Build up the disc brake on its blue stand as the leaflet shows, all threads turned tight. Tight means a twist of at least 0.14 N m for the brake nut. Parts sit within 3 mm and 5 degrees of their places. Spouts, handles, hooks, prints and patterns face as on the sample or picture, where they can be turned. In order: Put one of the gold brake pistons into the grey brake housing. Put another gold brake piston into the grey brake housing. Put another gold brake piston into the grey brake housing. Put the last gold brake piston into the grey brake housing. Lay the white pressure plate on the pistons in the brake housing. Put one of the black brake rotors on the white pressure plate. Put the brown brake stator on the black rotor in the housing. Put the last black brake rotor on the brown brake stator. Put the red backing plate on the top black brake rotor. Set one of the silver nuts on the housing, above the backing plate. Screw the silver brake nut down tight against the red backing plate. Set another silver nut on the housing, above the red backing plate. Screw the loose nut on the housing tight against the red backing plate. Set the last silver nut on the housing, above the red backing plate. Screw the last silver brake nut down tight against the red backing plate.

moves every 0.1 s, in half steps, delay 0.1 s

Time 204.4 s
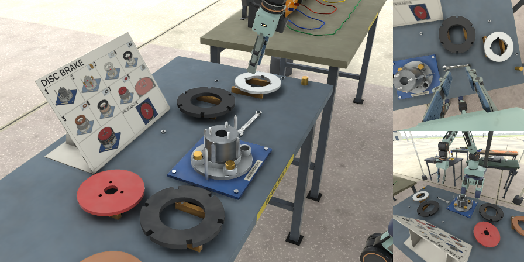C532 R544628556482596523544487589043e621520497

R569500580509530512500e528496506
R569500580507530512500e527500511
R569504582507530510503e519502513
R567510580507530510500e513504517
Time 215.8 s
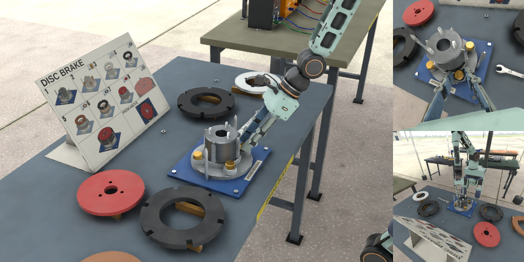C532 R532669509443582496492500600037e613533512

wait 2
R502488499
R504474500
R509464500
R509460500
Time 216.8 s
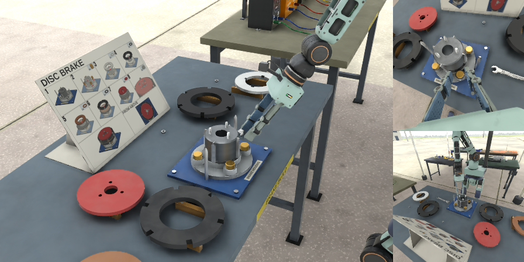C532 R534659510443582496493500600037e623528510

hold
hold
hold
hold
B496502500
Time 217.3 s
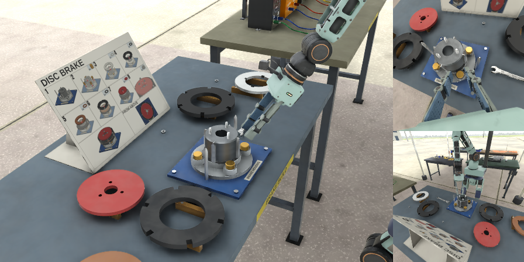C532 R534658510443582496493500600037e624528511

B485506501
B470512502
B458516503
B452518503
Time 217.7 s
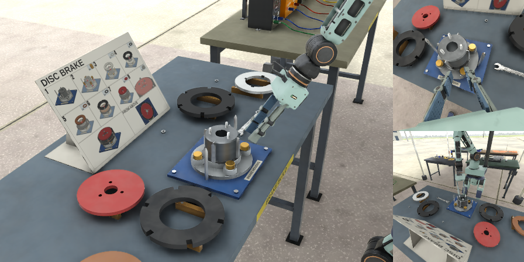C532 R538659504443582495492500600037e628528506

B453518502
B461516502
B474511502
B489504501
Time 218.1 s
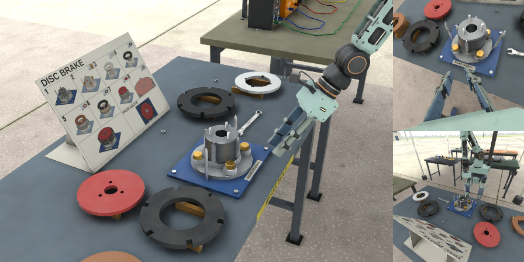C532 R552658487443582495491500600037e641528489

hold
hold
hold
hold
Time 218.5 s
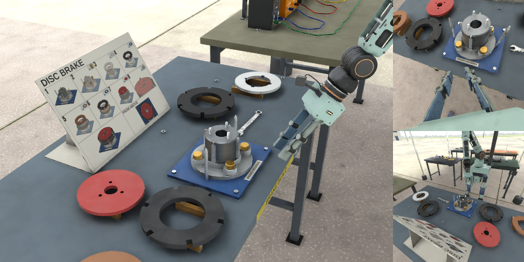C532 R553658485443582495491500600037e643528487

hold
R500484500
R500464500
R501448502
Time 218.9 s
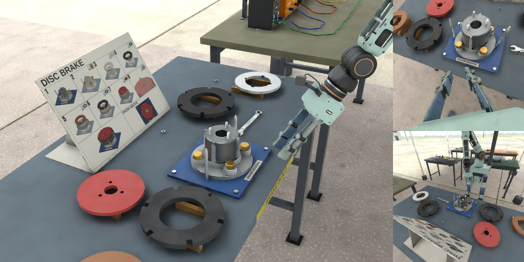C532 R553656485443582495491500600037e646527487

R500442500
R500450500
R500464500
R498482501
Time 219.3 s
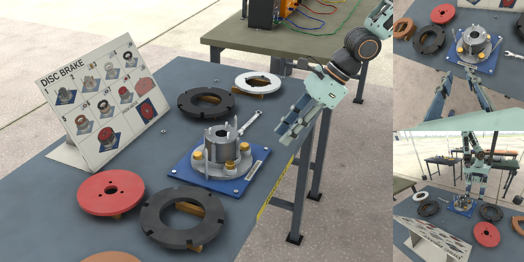C532 R554646484443582495492500600037e655525487

hold
hold
hold
R500500500
R496498506498502501500
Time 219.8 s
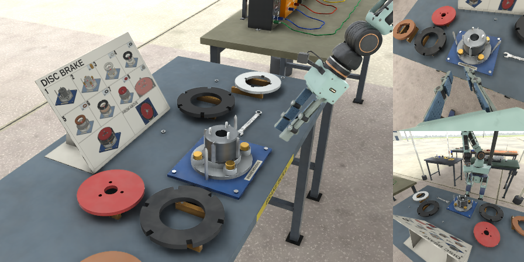C532 R553643485443582495491500600037e657525487

R489496520495508504500
R479494542491518510500
R469490565488528514500
R464488589484536518500
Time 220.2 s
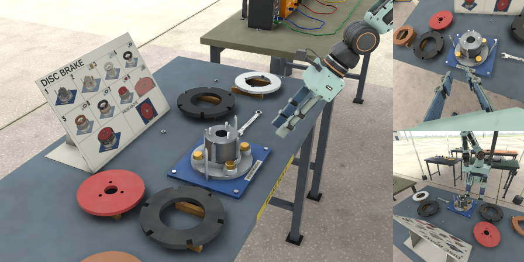C532 R551642489439580496498503600037e657526489

R465486611480544524500
R468488633475550528500e506536541
R476490652472554531500e506542545
R488496666469554535500e506546545
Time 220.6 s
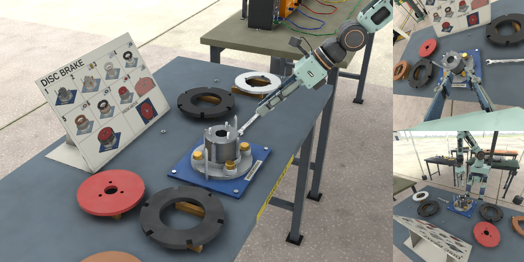C532 R542640517426567508531524592037e659536500

R506502678468556537500e505552543
R524510683464556539500e506558545
R542518680464552539500e505560543
R558526673465548541500e506562541
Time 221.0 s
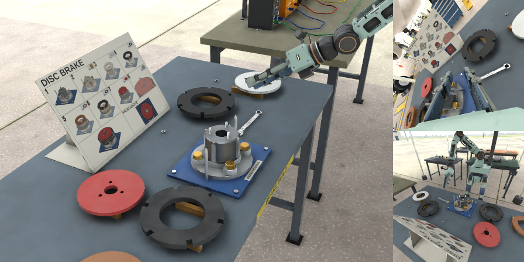C532 R543640550417552523552552568037e661545508

R571534657467542540500e508566538
R580540638468536537500e509568535
R585544618469532535500e511566530
R585548598470526532500e511566526
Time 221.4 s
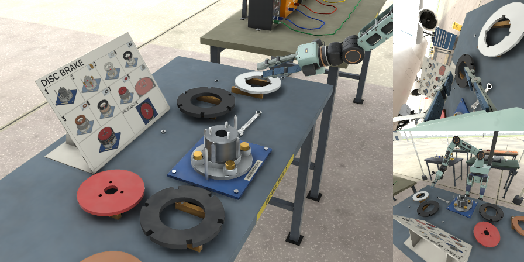C532 R557647585414535538548581534037e664560517

R583550578471518530500e512566523
R576548557473512524500e512560519
R567544541476510521500e512550512
R556540528478508516500e512548512
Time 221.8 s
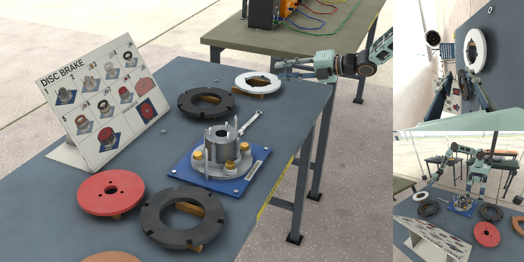C532 R575658602414526543532594508037e666574522

R547534519481504512500e510538509
R538528512485502511500e507532506
R525520507490502507500e503520503
R512512503494502502500
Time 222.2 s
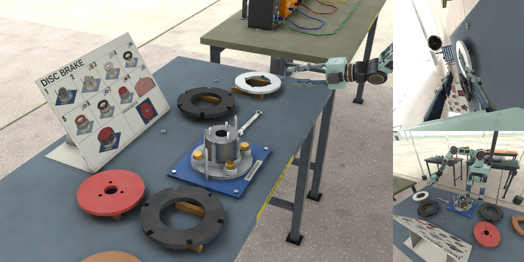C532 R586666607412523542522597493037e668583524

R504502500498500501500
hold
R500500500
hold
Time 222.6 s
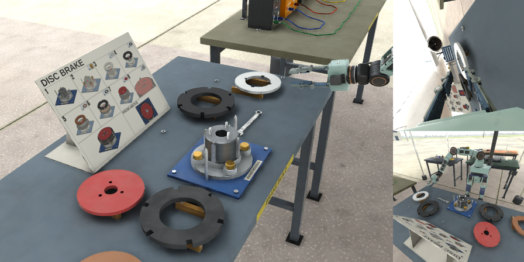C532 R588667608412523542520597490037e669585524

R498502501
R491512504
R480522509
R472528512
R471528514
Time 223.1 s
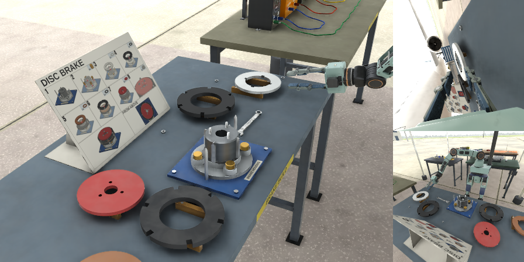C532 R584671609412523542521597490037e666590525

R473522514
R473516514
R475508513
R477506512500502500500
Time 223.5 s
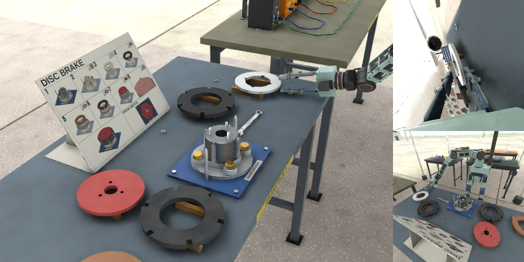C532 R579675612412523542520597490037e662595525

R478506509
R480504509501502502489
R487496505502500506500
R496490502505500511481
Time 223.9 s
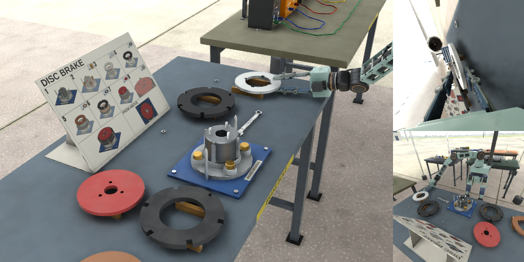C532 R574675614412522543519598490031e659599525

R501484502507500512500
R503486501507500510500
R502492499503500507500
hold
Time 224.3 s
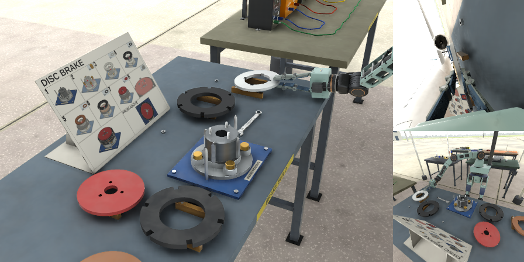C532 R574673614411513543512599494016e660603525

hold
R500498500500500500484
hold
R500498500
hold
